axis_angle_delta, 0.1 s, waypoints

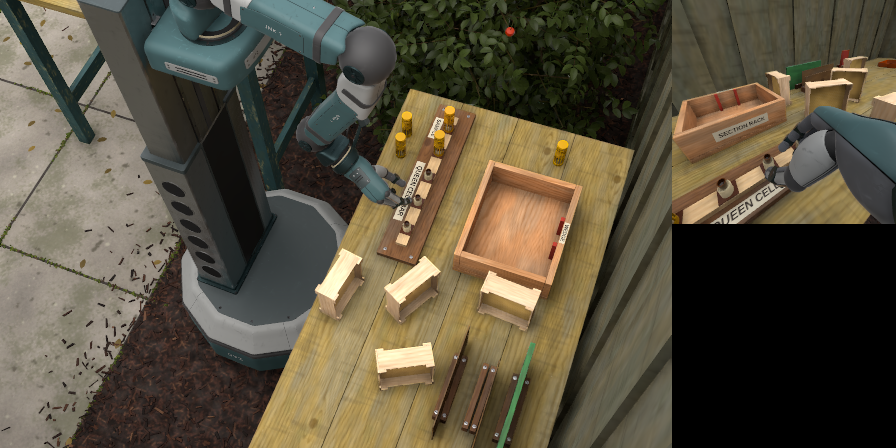R 447 -18 72, 55 44 -71, 63 -78 0, 15, tips 16 25 124, 15 69 125, 7 43 73. Camera 800 -906 1662, -25 42 -87, 92 39 -8

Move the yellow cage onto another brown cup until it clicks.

position: 1.0 3.7 2.3; rotation: 0.36 -0.33 0.87 5.0; gripper: 2.4; thumb: 0.0 -0.6 0.0; index: 0.0 0.6 0.0; middle: -0.1 0.0 0.1
